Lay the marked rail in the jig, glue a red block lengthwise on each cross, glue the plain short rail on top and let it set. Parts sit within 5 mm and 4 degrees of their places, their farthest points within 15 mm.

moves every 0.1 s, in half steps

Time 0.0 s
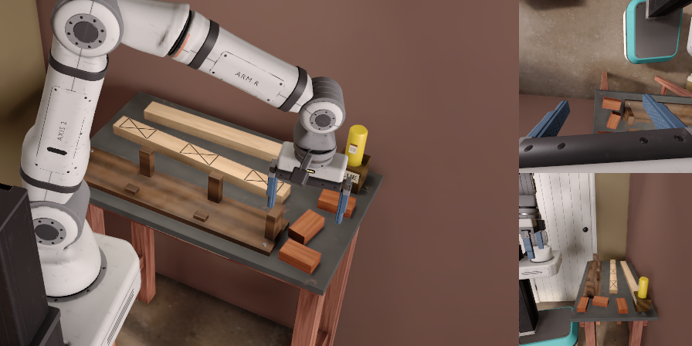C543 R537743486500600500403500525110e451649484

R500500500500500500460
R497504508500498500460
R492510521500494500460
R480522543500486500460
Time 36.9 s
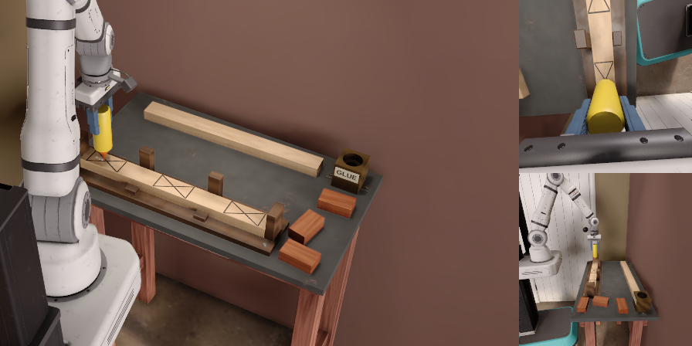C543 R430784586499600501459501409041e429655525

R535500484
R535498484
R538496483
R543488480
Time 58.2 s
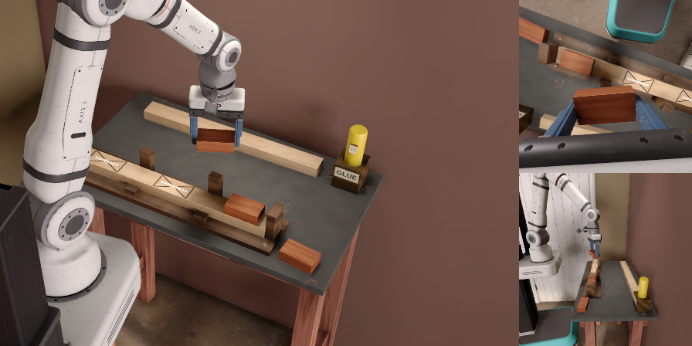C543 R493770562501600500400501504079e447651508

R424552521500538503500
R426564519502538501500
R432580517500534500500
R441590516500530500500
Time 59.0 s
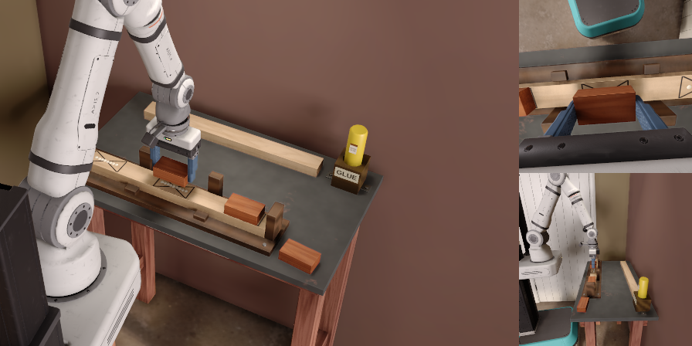C543 R472800567500600500409500541079e451660528

R497524500
hold
hold
hold
R503508500
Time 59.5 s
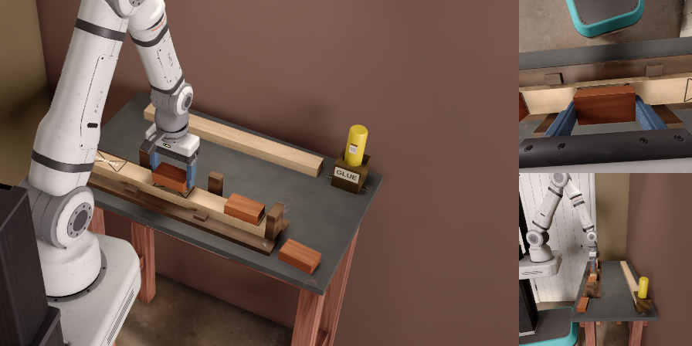C543 R472803567500600500409500541079e452661530

R503518500501500498500
R502522501
R500518500
R500510500
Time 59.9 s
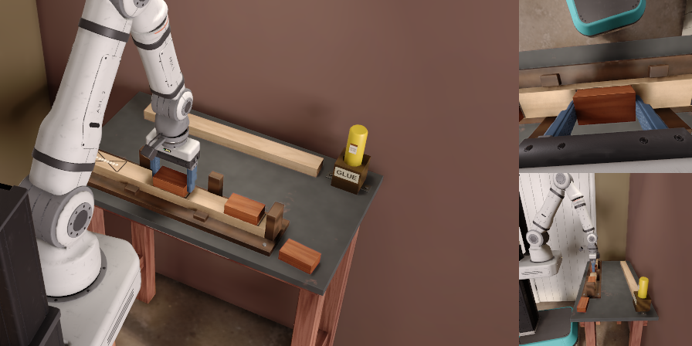C543 R472807567501600501409500541079e454663533

hold
hold
R500500500501500498510
R500500500501500498509
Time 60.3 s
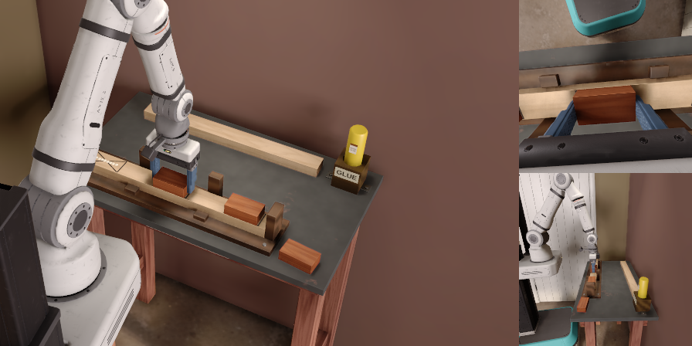C543 R472807567500600501409500541079e454663533

hold
hold
hold
hold
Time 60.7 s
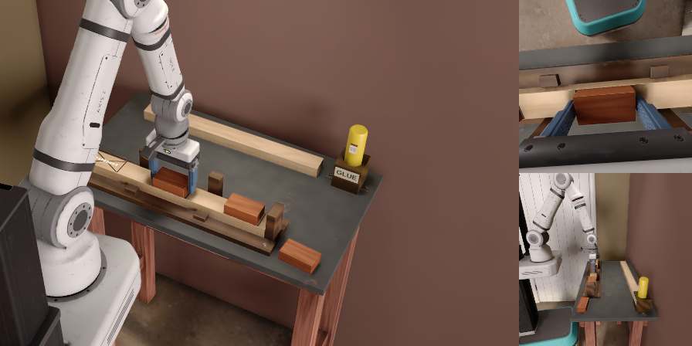C543 R472807567501600501409500541088e454663533

hold
hold
hold
R500482500
R504462498500498500500
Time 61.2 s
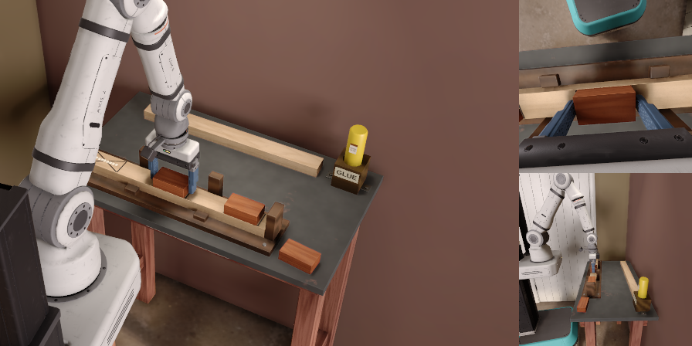C543 R472806567501600501409501541088e453663533

R514438491500492500500
R528428483500484500500
R548432473500474500500
R559446464499464502472
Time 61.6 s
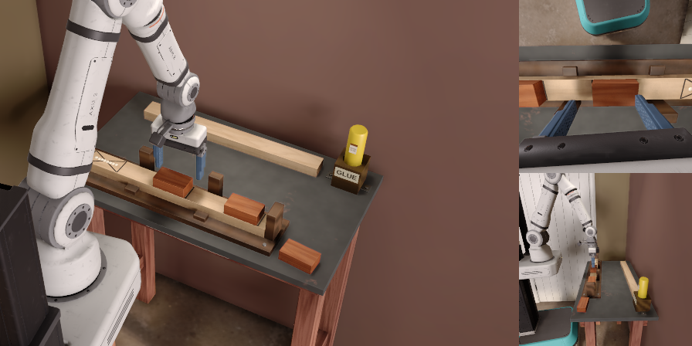C543 R477793564501600502405501532088e450656521

R567462460499460502500
R570474460498460499500
R570484460498460499500
R570488460498458499500
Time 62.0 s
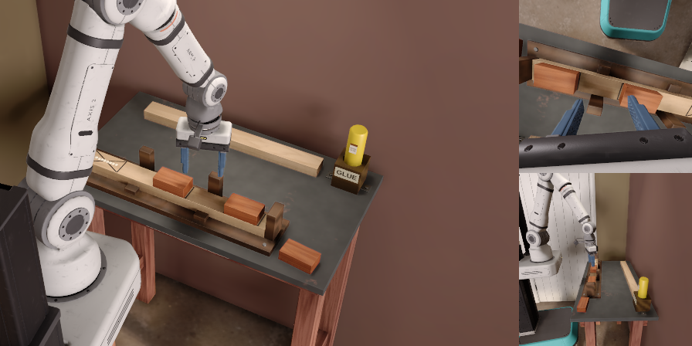C543 R491787556500600501400500504061e454654514

R568492459498458499500
R568496459498458499500
R568500459500460500500
R570504460500460500500
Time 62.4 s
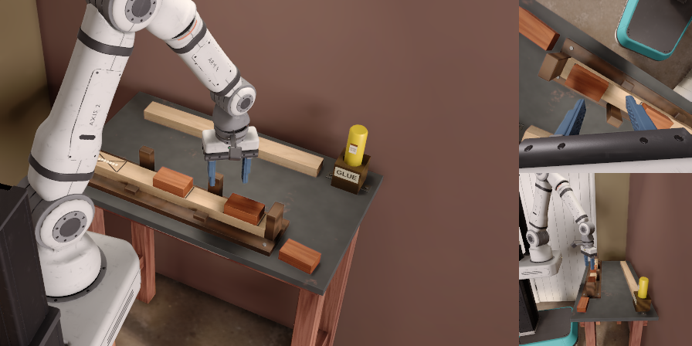C543 R504786548500600501403500476060e460655510

R568506459498460499500
R568508459498458499500
R568514459498458499500
R570518460498460499500
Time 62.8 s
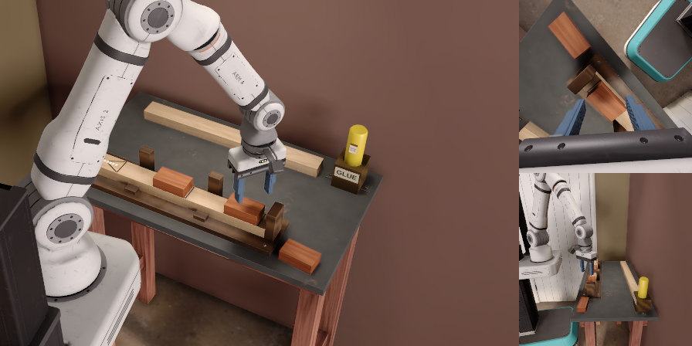C543 R518788540500600501414500449060e468658508

R570522460500460497500
R568524459501460498500
R568532459500458500500
R567542460498460499500
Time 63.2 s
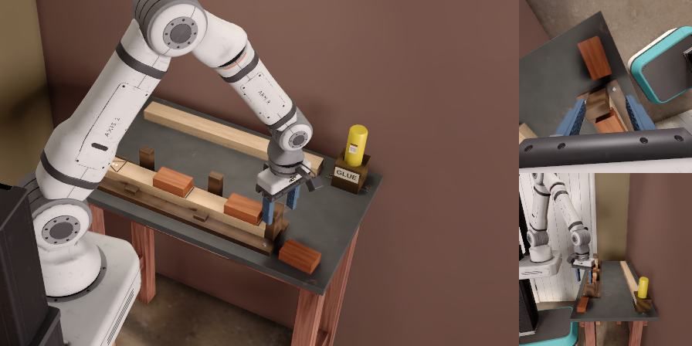C543 R532793532500600501431500427060e478663507

R562556464498464499500
R551562468500468500500
R534558481500480500500
R516546492500490497500
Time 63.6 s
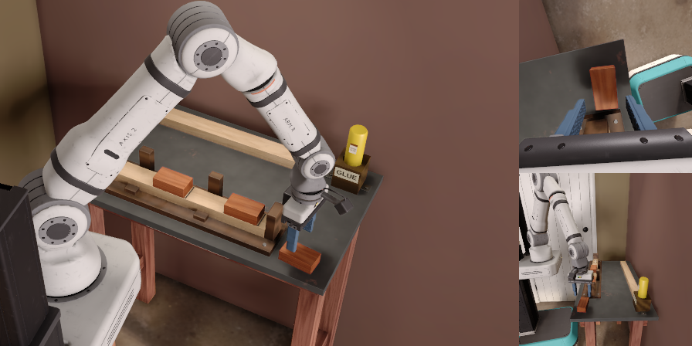C543 R543805526499600500448500414060e491672506

R504524498
hold
hold
hold
hold
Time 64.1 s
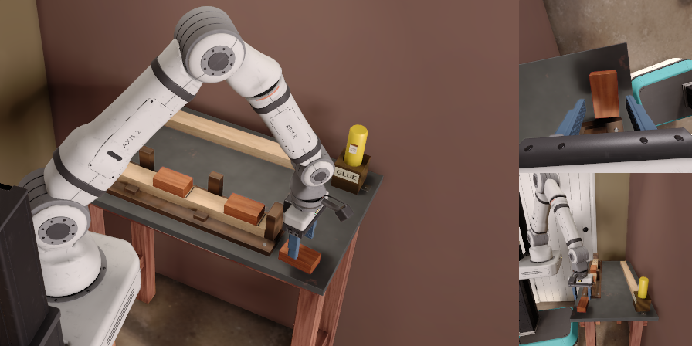C543 R543808526501600500450500414060e492673507

R500512500
R499524502
R499538502
R499542502
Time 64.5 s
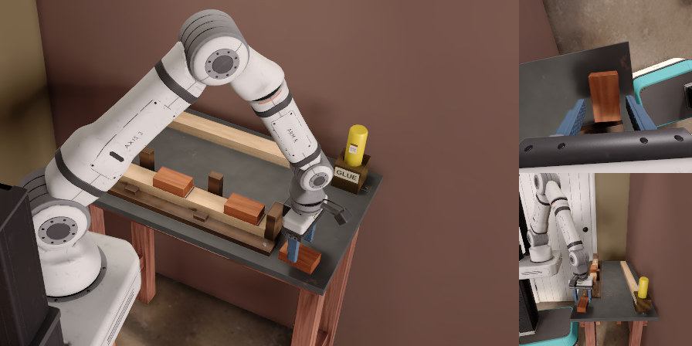C543 R543812526501600500450500414060e495676508

R500538500
R498528499499500502478
R500514500
R500506500
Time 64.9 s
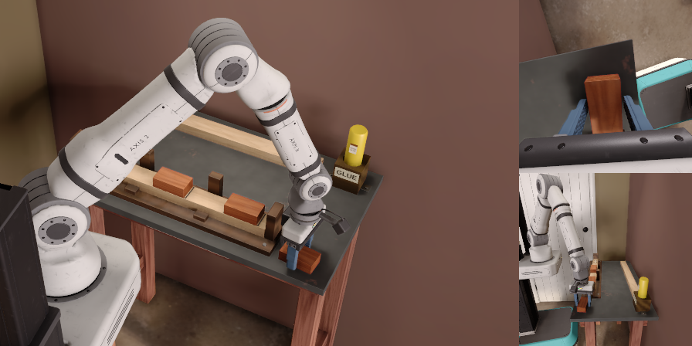C543 R543818526500600500450500414049e498680509

hold
hold
hold
R500500500501500498492
hold
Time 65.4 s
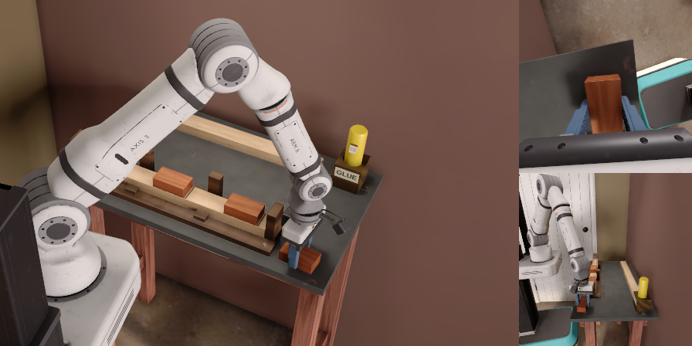C543 R543818526500600500450500414043e498680509

R500500500500500500500
hold
hold
R500484500
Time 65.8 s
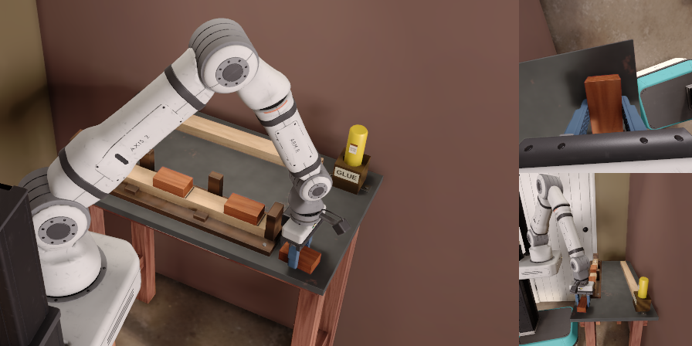C543 R543818526500600500450500414043e498680509

R498464499
R496434502
R489414504
R482398511
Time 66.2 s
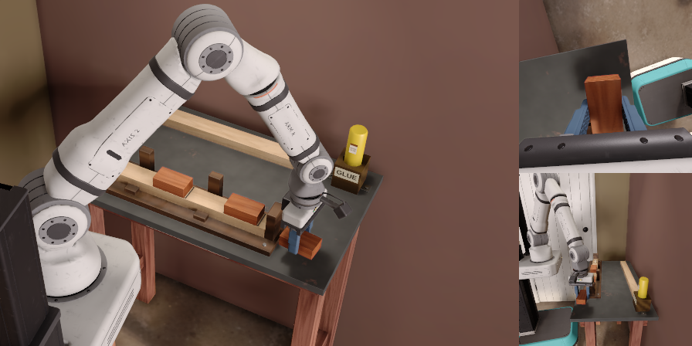C543 R542804526500600500450500414043e491673507

R468394516500498500500
R454398525
R440406533
R428418539
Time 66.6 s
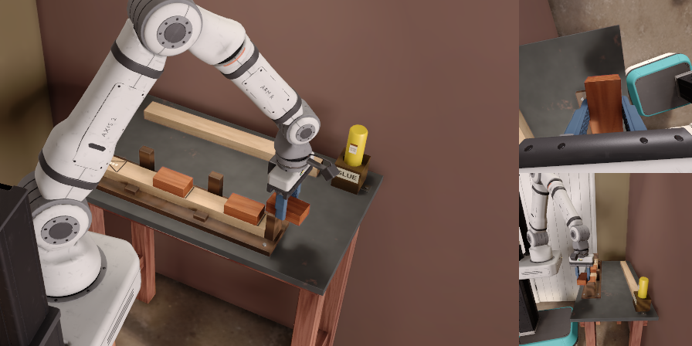C543 R532785532501600500450500413043e475661505

R419430545502498501500
R410444547502496501500
R404454551
R402464554499498502500
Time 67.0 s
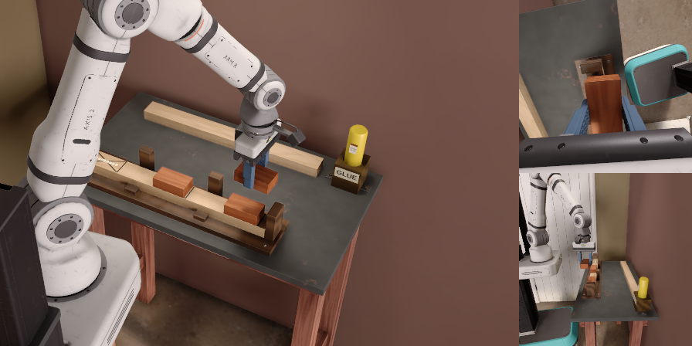C543 R514774541501600500452501412043e458653503

R401472556499498502500
R399482555500496500500
R396490555502496501500
R396498555
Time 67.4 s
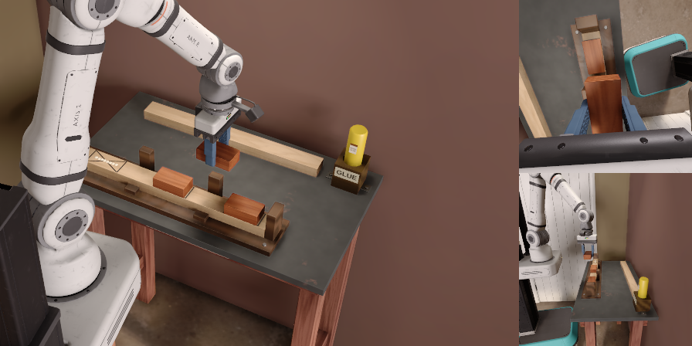C543 R494770552501600500454500411043e446650502

R397504558500498503500
R397510558
R397514558502496501500
R398520556
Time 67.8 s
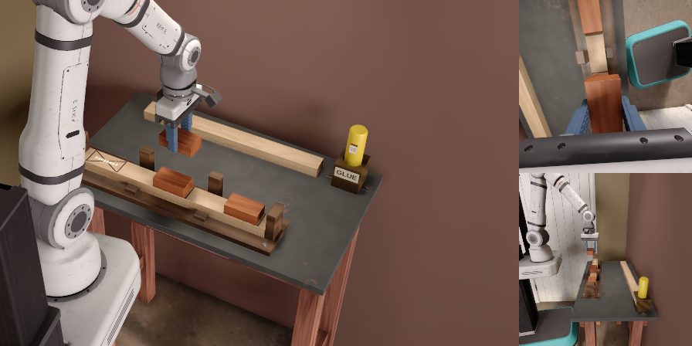C543 R473772563501600500456500410043e440649504

R398526556502496501500
R401532556
R402538554
R405546554500498500500
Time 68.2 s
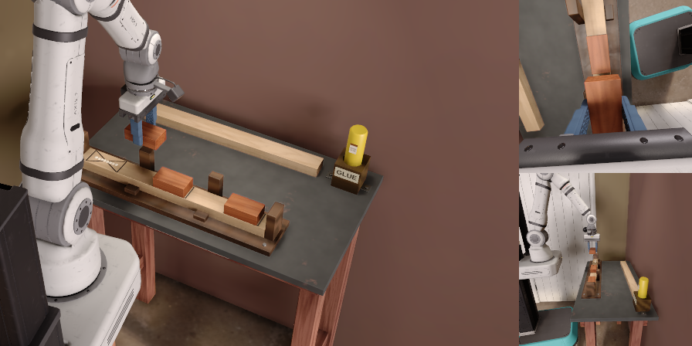C543 R453778573501600500457500410043e436651512

R406552552500496500500
R410562550
R418570546500498503500
R432578537
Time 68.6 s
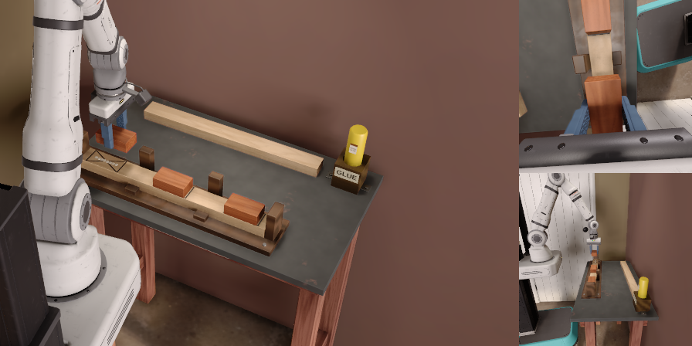C543 R436791582501600499459500409043e432656526

R450578530
R470566517
R486550509
R496526502
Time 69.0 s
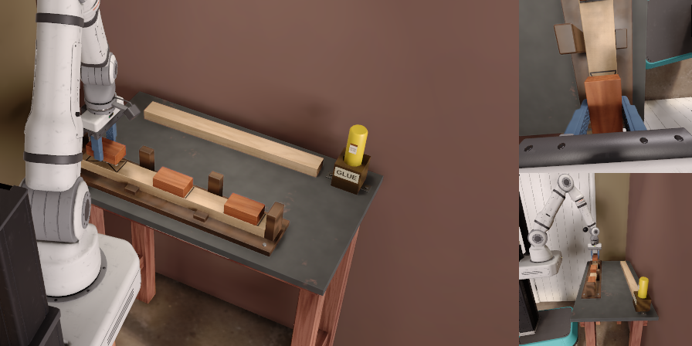C543 R431803586500600499459499409043e429663539

hold
hold
hold
hold
R499510502
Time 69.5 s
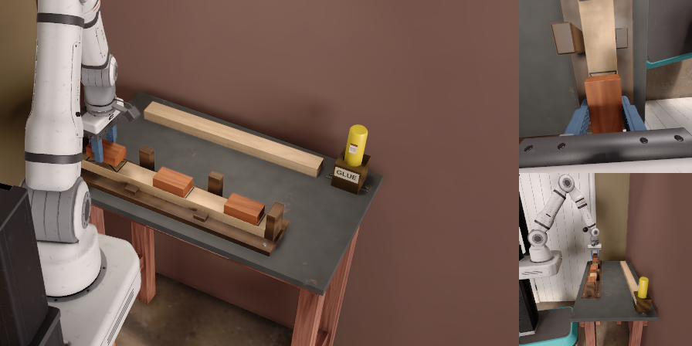C543 R431803586500600500459500409043e429664540

R497518500
R497522500
R498518499
hold
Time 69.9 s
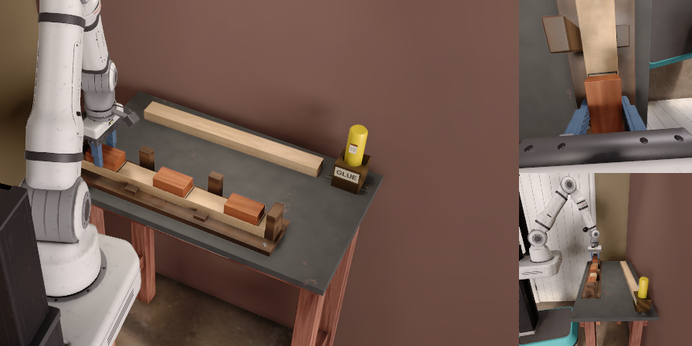C543 R430807586500600500459500409043e429666543

hold
R500500500501500498500
hold
hold
hold
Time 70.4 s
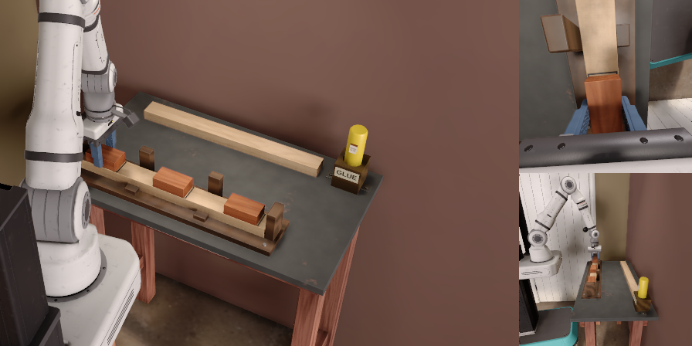C543 R430807586500600500459500409043e429666544

hold
hold
R502502501
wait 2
R500502500500500500514
R500500500
hold
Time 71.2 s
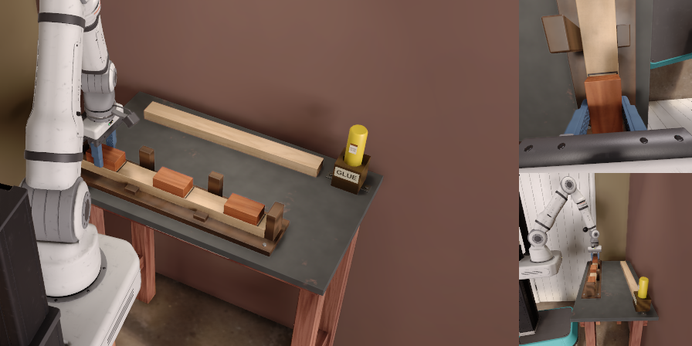C543 R430807586501600500458500409043e429666544

hold
hold
hold
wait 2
R501484498
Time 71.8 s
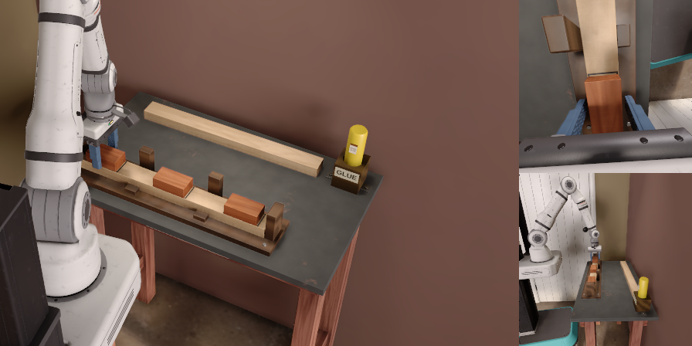C543 R430807586501600500458500409057e429666544

R503466500
R518450499
R539446502
R570448503
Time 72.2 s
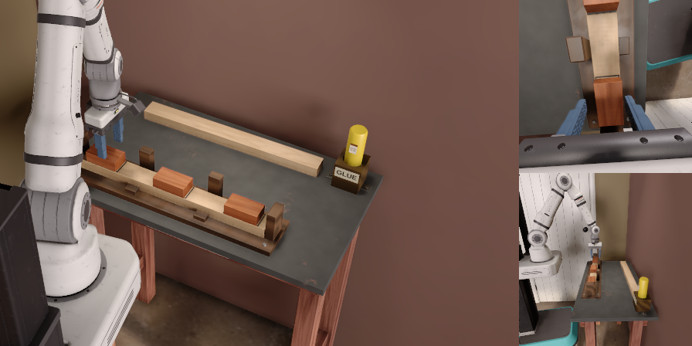C543 R435798586501600500458500409057e431661537

R594452505
R609458504
R612464504
R615470503
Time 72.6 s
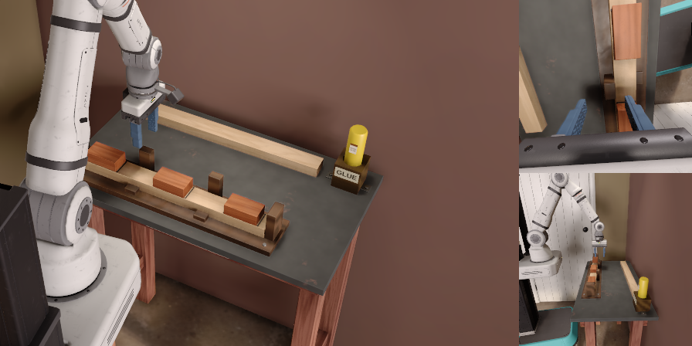C543 R457790587500600500458500409057e440659531

R615474503
R615476503
R615478503
R616480505
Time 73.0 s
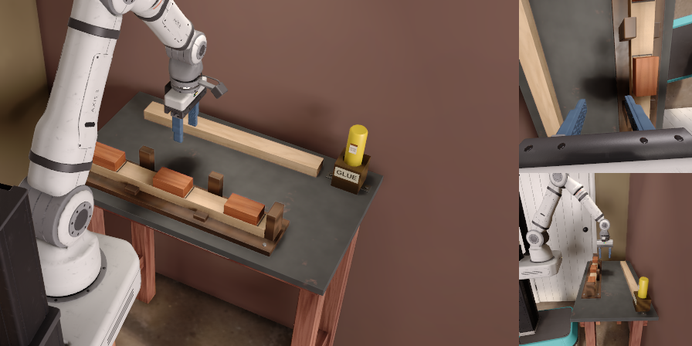C543 R480785588500600500458500409057e449660529

R618482503
R616482505
R615484503
R616484505
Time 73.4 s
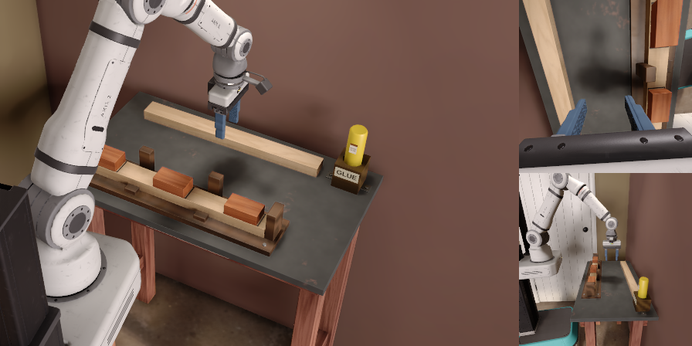C543 R503781589500600500459500409057e460663530

R618486503
R618486503
R616486505
R616488505
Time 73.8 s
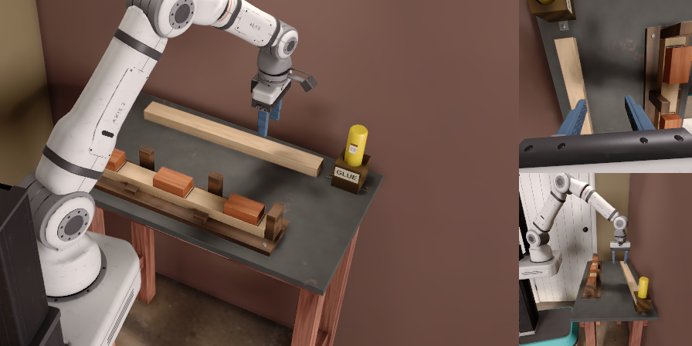C543 R527778590500600500459500409057e471670532

R616490505
R618490503
R616490505
R618492503
